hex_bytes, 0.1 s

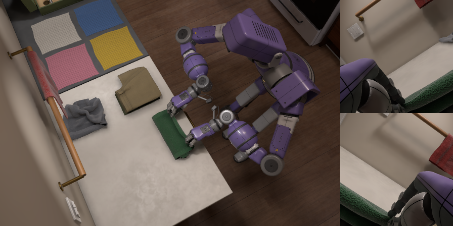R 10 1543 743, -42 87 -26, -77 -49 -41, 0, tips 16 38 125, 22 54 127, 1 52 126, -13 47 122. L 89 1543 599, -45 87 -20, 76 49 42, 1, tips 15 -38 124, 21 -54 126, 9 -54 127, -13 -49 122. Base. Camera 2415, 0 90 44, 100 0 0

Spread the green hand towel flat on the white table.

7F87978477DD7FA7FFFFF80080080080080080080080080080080080080086483B800800800FFF800800800800800800800800800800800800800800800
